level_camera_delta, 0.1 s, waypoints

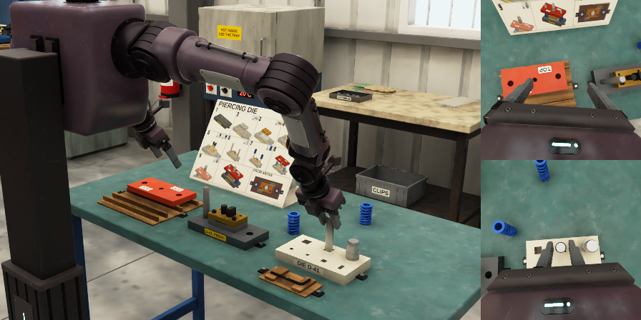R 229 619 1399, 35 85 40, 75 -1 -66, 30. L -219 555 1720, 41 86 29, 58 0 -82, 110. Base. Camera 724, 0 31 95, 100 0 0

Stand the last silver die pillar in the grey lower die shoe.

R500501500500500500470 L500500500 B500501500
